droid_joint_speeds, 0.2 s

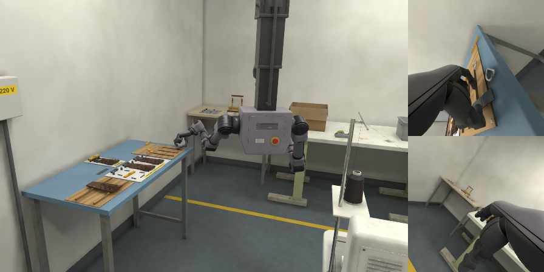R joints 18 10 131 7 -83 7, 548 -300 131, 47 0 -88, 88 0 47, 96, tips 15 -12 123, 26 105 124, 5 106 125, -16 106 122, -40 102 103. L joints 46 13 50 -48 -105 48, 526 531 16, -53 24 -81, -20 -97 -15, 20, tips 16 -22 108, 23 -71 109, 5 -43 75, -11 -40 66, -27 -37 60. Torso joints 318. Base. Camera -1789 399 773, 96 -2 -28, -2 -100 1

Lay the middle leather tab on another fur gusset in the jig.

[-0.01, 0.02, 0.01, 0.01, 0.00, 0.01, 0.00, 0.000, 0.000, 0.000, 0.000, 0.000, 0.000, 0.000, 0.000, 0.000, 0.000, 0.000, 0.000, 0.000, 0.000, 0.000, -0.11, -0.05, 0.04, 0.00, 0.01, 0.08, 0.79, 0.000, 0.000, 0.000, 0.000, 0.000, 0.000, 0.000, 0.000, 0.000, 0.000, 0.000, 0.000, 0.000, 0.000, 0.000, 0.000, 0.001, -0.001, 0.00]
